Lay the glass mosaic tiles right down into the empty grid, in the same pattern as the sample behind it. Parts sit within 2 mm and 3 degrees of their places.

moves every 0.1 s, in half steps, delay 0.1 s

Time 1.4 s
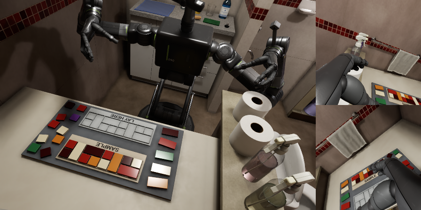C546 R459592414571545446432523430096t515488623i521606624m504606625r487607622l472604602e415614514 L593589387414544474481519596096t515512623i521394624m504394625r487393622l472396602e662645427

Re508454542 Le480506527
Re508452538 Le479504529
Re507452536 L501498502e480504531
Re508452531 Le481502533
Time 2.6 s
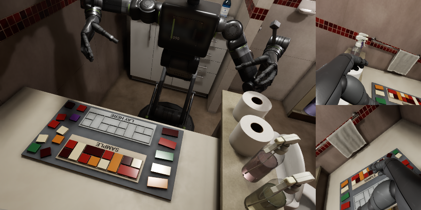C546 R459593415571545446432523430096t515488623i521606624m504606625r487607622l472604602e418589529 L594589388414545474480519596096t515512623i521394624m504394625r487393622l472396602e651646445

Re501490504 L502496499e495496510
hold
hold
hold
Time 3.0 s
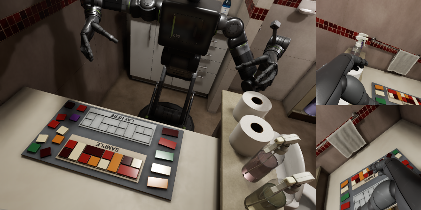C546 R459592415571545446432523430096t515488623i521606624m504606625r487607622l472604602e418587530 L594588388414545474480519596096t515512623i521394624m504394625r487393622l472396602e650645447

hold
R502498495501500502500
R512502474504498509500
R522510451505494519500e491532420
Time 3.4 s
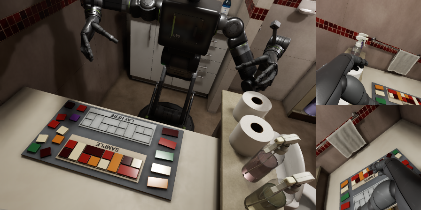C546 R459592414571545446432522430096t515488623i521606624m504606625r487607622l472604602e418588530 L594588388414545474480519596096t515512623i521394624m504394625r487393622l472396602e650645447

R532532428508490527500
R535556418511490530500
R536580420512490532500
R533594425511490534500
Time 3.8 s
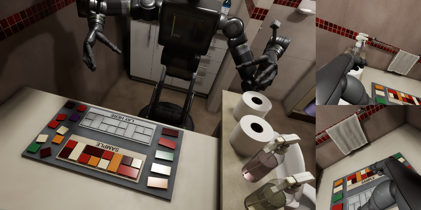C546 R464599402565559453433515427096t515488623i521606624m504606625r487607622l472604602e418595510 L594588388415545474480519596096t515512623i521394624m504394625r487393622l472396602e650645447

R531604437511490534500
R527602447510490532500
R519592461510490531500
R515578473509490529500
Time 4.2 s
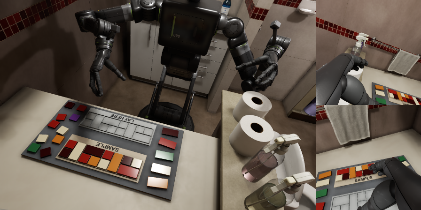C546 R470620389553576463437506423096t515488623i521606624m504606625r487607622l472604602e422604492 L594589387415545474480519596096t515512623i521394624m504394625r487393622l472396602e650645447

R511556483509494522500
R505536490506496515500
R501516497503498507500
R500504500
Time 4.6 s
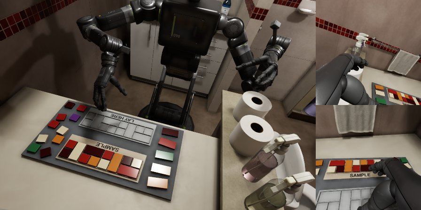C546 R472634385541586470440500420096t515488623i521606624m504606625r487607622l472604602e426607485 L594589387414545474480519596096t515512623i521394624m504394625r487393622l472396602e650645447

R501498502
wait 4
R499496503
hold
hold
hold
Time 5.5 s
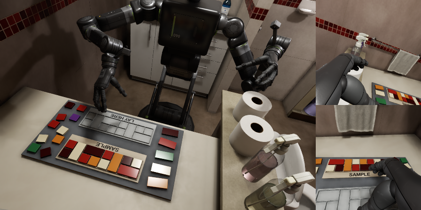C546 R472634385541586470441500420096t515488623i521606624m504606625r487607622l472604602e426607485 L594588387414545474480519596096t515512623i521394624m504394625r487393622l472396602e650645447

hold
Re507520497
Re516546496
Re526564494
Re532568494
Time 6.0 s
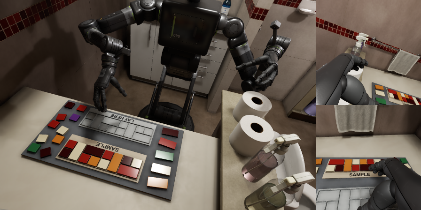C546 R472634385540586470441500420096t515488623i521606624m504606625r487607622l472604602e427611485 L594589387414545474480519596096t515512623i521394624m504394625r487393622l472396602e650645447

R501498502e538568492
Re543570490
Re548570486
Re554568484
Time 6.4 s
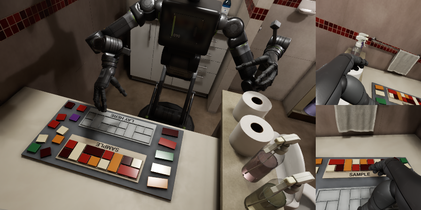C546 R472634385541586470441500419096t515488623i521606624m504606625r487607622l472604602e434625484 L594588387414545474480519596096t515512623i521394624m504394625r487393622l472396602e650645447

Re561566481
Re569562480
Re575558478
R501500502e578550474
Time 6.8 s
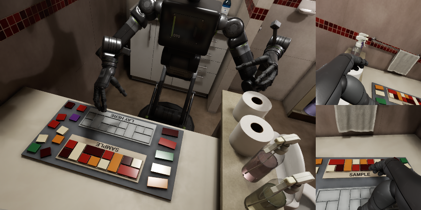C546 R472634385541586470441500419096t515488623i521606624m504606625r487607622l472604602e446639480 L594588387414545474481519596096t515512623i521394624m504394625r487393622l472396602e650645447

Re582546473
Re585538472
R500500500e568524476
Re535510486
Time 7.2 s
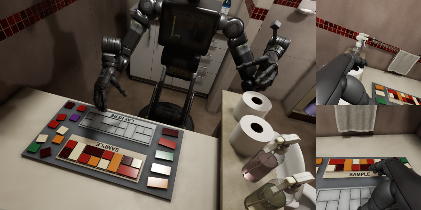C546 R472634385540586470441500420096t515488623i521606624m504606625r487607622l472604602e463648475 L594588387414545474480519596096t515512623i521394624m504394625r487393622l472396602e650645447

hold
hold
hold
B501495501
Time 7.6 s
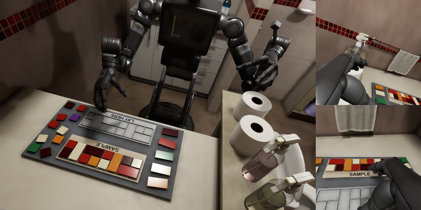C546 R472634385540587470441500420096t515488623i521606624m504606625r487607622l472604602e467650474 L594589387414545474480519596096t515512623i521394624m504394625r487393622l472396602e650645447

B504484502
B507471503
B510459504
B513449505
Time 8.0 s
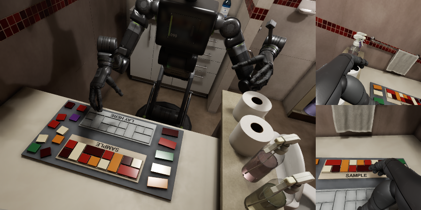C546 R466634385540587470441499419096t515488623i521606624m504606625r487607622l472604602e461650474 L587589388414544473480519596096t515512623i521394624m504394625r487393622l472396602e644645448

B515442506
B515438506
B515438507
B515440506
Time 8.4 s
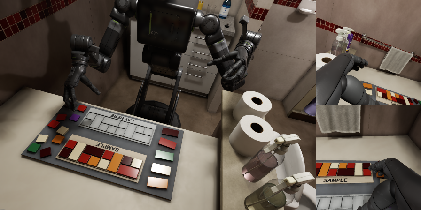C546 R441634384541586471442500418096t515488623i521606624m504606625r487607622l472604602e437650473 L562588389415545472478519596096t515512623i521394624m504394625r487393622l472396602e621645450

B514445506
B511452505
B509464504
B506476502
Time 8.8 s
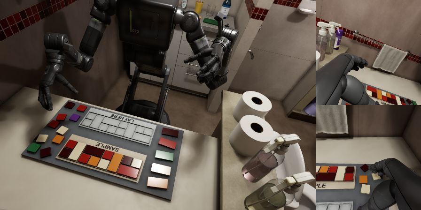C546 R420634383542586472444500417096t515488623i521606624m504606625r487607622l472604602e414650472 L541588390416545470477519595096t515512623i521394624m504394625r487393622l472396602e598645452

B503489501
hold
hold
hold
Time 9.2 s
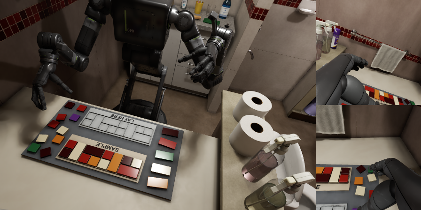C546 R417634382541587472444500417096t515488623i521606624m504606625r487607622l472604602e408650471 L538589390416545470476519595096t515512623i521394624m504394625r487393622l472396602e591645453

hold
R494500502
hold
hold
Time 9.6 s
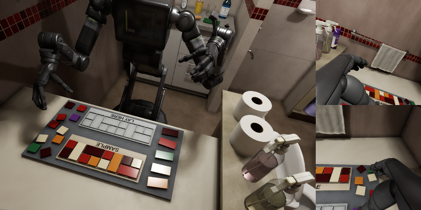C546 R416634383541586472444500417096t515488623i521606624m504606625r487607622l472604602e408650471 L538588391416545470476519595096t515512623i521394624m504394625r487393622l472396602e591645453

hold
hold
Li499500500m500504500
Li498500500m500524497r500516501l500505502
Li496500500m501550480r500543492l502529507
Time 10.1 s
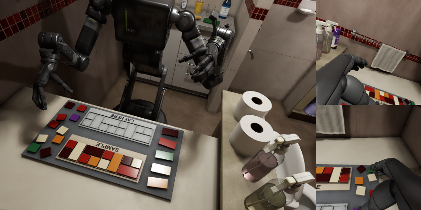C546 R416634383541587472444499417096t515488623i521606624m504606625r487607622l472604602e408650471 L538588391416545470476519595096t515512623i521394624m504397625r487394622l472396602e591645453

Li495500500m502555456r502562465l506558491
Lm502534457r503548448l507558463
Lm501513473l505533455
Ll501507467
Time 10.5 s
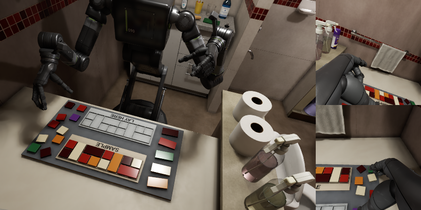C546 R416634383541587472444499417096t515488623i521606624m504606625r487607622l472604602e408650471 L538588391416545470476519595072t515512623i516395624m506454586r489457590l478454594e591645453

Lm500501495l500500489
Lr500499495l500500495
Ri499500500m500496500
Ri497500500m500476497r500484501l500495502 Lr500500498
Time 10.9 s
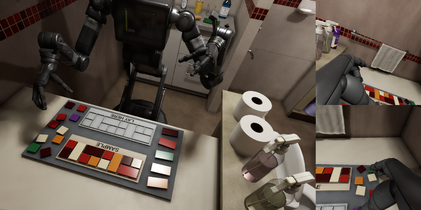C546 R416634383541587472444499417096t515488623i521606624m504606625r487607622l472604602e408650471 L538589391416545470476519595071t515512623i515396624m506456575r490460569l479462562e591645453

Ri496500500m501449480r500456492l502471507 Lr500500499
Ri495500500m502445456r502438465l506442491
Rm502466457r503452448l507442463
Rm501488473r502478457l505467455
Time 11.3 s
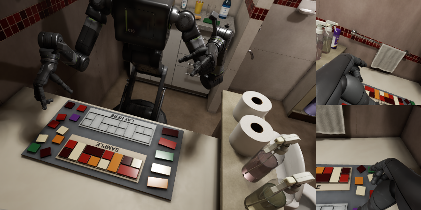C546 R416634383541587472444499417074t515488623i516605624m505549594r488550601l475558603e408650471 L538589391416545470476519595071t515512623i515396624m506456575r490460566l478461560e591645453

Rr501497480l501493467
Rm500499495r500500495l500500489
Rr500500498l501500498
Rr500501497l500500498
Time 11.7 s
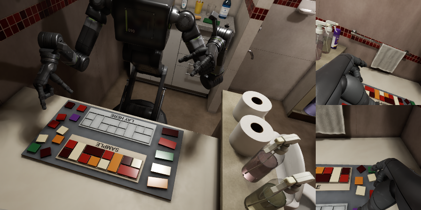C546 R416634383541587472444499417072t515488623i515605624m506544576r490540569l479539562e408650471 L538588391416545470476519595071t515512623i515396624m506456575r490460566l478461560e591645453

Rr500501497l500500498
Rr500500498
Rr500500499l500500499
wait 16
R504498509499496498500t500505502i500489502 L494516485506488498500t500495501i500505501
R507498519499494498500t500511502i500483502e482502515 L488536468511476496500t500489501
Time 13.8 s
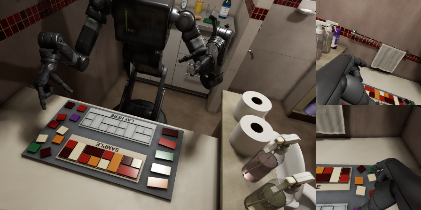C546 R416634383541587472444499417072t515488623i515605624m506544575r490540566l478539560e408650471 L538588391416545470476519595071t515512623i515396624m506456575r490460566l478461560e591645453

R510506526499490498500t500511501i500484501e468502529 L482554447515466494500t500492501i500505500
R514514531499490498500t500512500i500489500e463504538 L479562433516462492500t500495500i500500499
R515522533499488496500t500510500i500489500e466508545 L476572421516460492500
R517526534499488496500t500511500i500488500e477514547 L475580413518458491500i500496498
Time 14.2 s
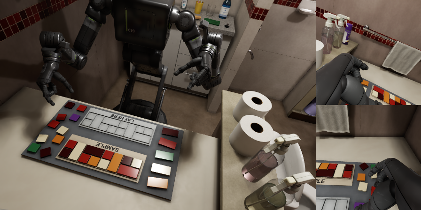C546 R419635387544586474449500414050t515500625i515587625m506544575r490540566l478539560e403650476 L535599380425551458458511590056t515503624i515407627m506456575r490460566l478461560e589646451

R517530532499488496500t500511500i500496500e492518546 L475582411518458491500
R516534530499488496500t500510500i500496500e501520542 L475582411518458491500
R513536529499488496500t500502499i500494499e504520544 L475586411519458493500t500496501i500494499
R513536529499488496500t501518497i502475494m500500497r500500498l501501498e504518544 L475590413519456493500t500484501i500507501m500500498r500500498l501499498
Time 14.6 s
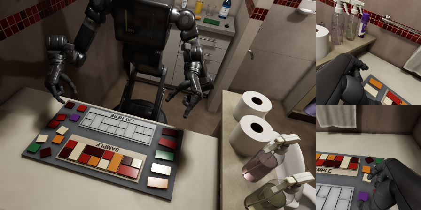C546 R422642394548585477456500410033t515513625i515578626m506544575r490540566l478539560e400653485 L532616362442561446434504575055t515502624i515407627m506456575r490460566l478461560e579648444

R513536527499488496500t500501500i500499500m500500499r500499500l501500500e503516542 L476592419518458491500t500501500i500496498m500500499r499500500l501500500
R512538525499488498500t500508499i500497500r500500499l501500500e503516542 L477594423516458492500t500505499i500496498r500500501
R511538524499488498500t499495501i499513502m500500502r500500501l500500501e504514539 L480596431516458492500m500500501r500500501l500500501
R510536522499488496500 L481594439519458493500
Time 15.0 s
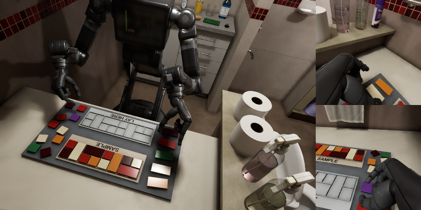C546 R425649399552583480464500407020t516521624i516569625m506544573r490540565l479539559e401657494 L528635344462571440415500553051t515498625i516409628m506456573r490460566l479461559e563648437

R509532518499488496500 L484586453519460493500
R507526512499490498500 L488572464515464494500
R505518509499492498500 L493552477510472494500t500487501i500504500m500500499r500500499l500500499
R505512507499494498500 L496534489509480496500t501473500i501518501m500500497r500500497l500500497
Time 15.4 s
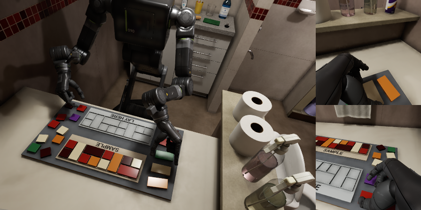C546 R427656403554582484472500404026t515518624i515575625m506544575r490540566l479539560e401659501 L525653334482579442404499528055t515502624i516407627m506456574r490460566l479461560e548645431

L499518496506488498500t501463497i501529499l501500497
R501500502 Lt499512500i499486497m500500501r500500501l500500501
Lt499521500i499479497
Lt500499500i499500497l500500502
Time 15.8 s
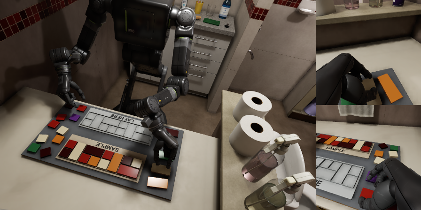C546 R427658403556582485474500403026t515518624i515575625m506544575r490540566l479539560e401659502 L525658332490582444402500519016t516475624i516431629m506456572r490460564l479461557e543643429

Lt500489499i499508498
Lt500493499i500505497
Lt500509499i500489498
L503496503t500516500i500485499
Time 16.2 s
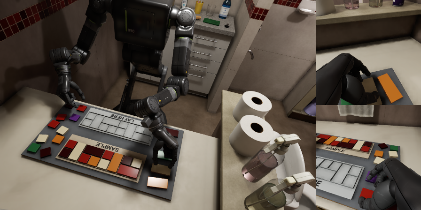C546 R427658403556582485474500403026t515518624i515575625m506544575r490540566l479539560e400659502 L525658332489582444402500519025t515481625i515425626m506456574r490460566l479461559e543643429

Lt500517500i500484500
Li500489500
hold
hold
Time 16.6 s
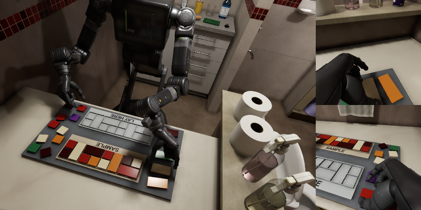C546 R427658403555582485474500403026t515518624i515575625m506544575r490540566l479539560e400659502 L525658332489582444402500519053t515499625i515406626m506456574r490460566l479461559e543643429

hold
R500522506
R499544509e514510527
R499548509
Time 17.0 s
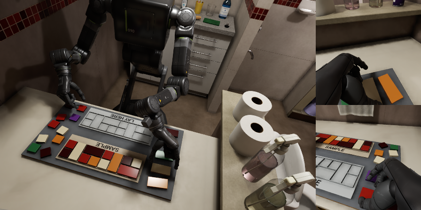C546 R427663404555582485474500403026t515518624i515575625m506544575r490540566l479539560e401660505 L525658332489582444402500519056t515502625i515405626m506456574r490460566l479461559e543643429

R500532504
R501520502 L501498502
R501512502
R503506501
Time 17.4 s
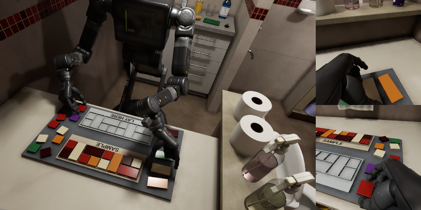C546 R427668404556582485474500403026t515518624i515575625m506544575r490540566l479539560e403660507 L525658332489582444402500519056t515502625i515405626m506456574r490460566l479461559e543643429

hold
hold
Rt500505500i500496500
Ri500491500
Rt500505500i500496500
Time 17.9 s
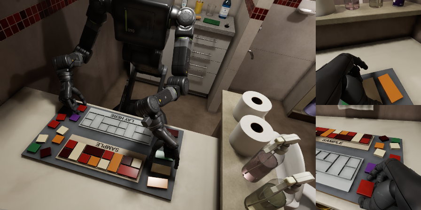C546 R427668404556582485474500403026t515518624i515575625m506544575r490540566l479539560e403660507 L525658332489582444402500519056t515502625i515405626m506456574r490460566l479461559e543643429

Rt500505500i500496500
Rt500501500i500501500
Rt500505499i500496499m500500499r500500499l500500499
Rt500506499i501495499m500500497r500500497l500500497
hold
R501492502i500496500m500500497r500500497l501500497
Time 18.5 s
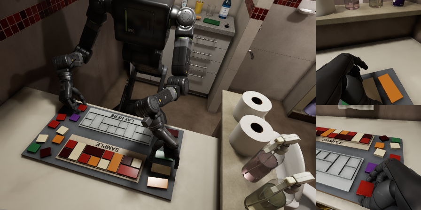C546 R427668404556582485474500403020t516521624i515569625m506544573r490540565l479539559e403660507 L525658332489582444402500519056t515502625i515405626m506456574r490460566l479461559e543643429

R501482502m500500497r500500497l501501498
R517466487t500504499m500500497l501501498
R546454463i500496499m500500497r500501498l500501498e519500437
R567462446500498500500l500500499e535502423
